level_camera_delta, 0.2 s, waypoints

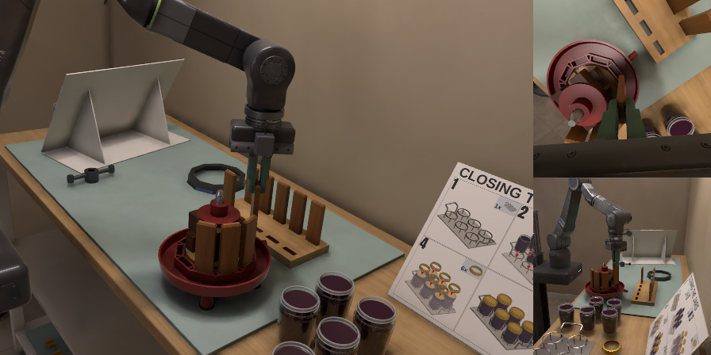R 21 390 839, 0 100 1, 99 0 14, 9. Base. Camera 600, 4 40 91, 99 -10 0

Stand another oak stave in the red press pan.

R502512480499505501491 B500500500
